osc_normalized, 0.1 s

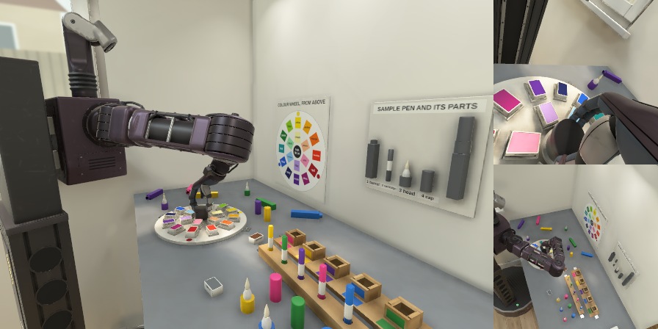R 289 -188 56, -11 -5 -99, -11 99 -4, 45, tips 13 9 104, 21 66 105, 6 66 105, -8 35 47, -18 35 42. Base. Camera -195 -814 349, 74 65 -19, 66 -75 -1

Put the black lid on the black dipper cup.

[-0.002, 0.000, -0.003, 0.005, -0.045, 0.000, 0.25, 0.000, 0.000, 0.000, 0.000, 0.000, 0.000, 0.000, 0.000, 0.000, 0.000, 0.000, 0.000, 0.000, 0.000, 0.000, 0.000, 0.000, 0.000]
